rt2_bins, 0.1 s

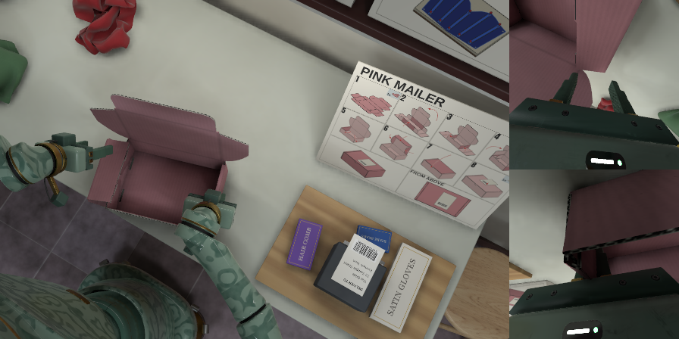R 507 -142 25, 47 15 -87, -30 96 1, 9. L 449 137 136, 54 -8 -84, -28 92 -27, 58. Base. Camera 381 -339 1135, 20 14 -97, 52 -86 -1

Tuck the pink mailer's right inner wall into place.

0 128 128 127 128 128 128 238 128 128 128 128 128 128 120 128 128 128
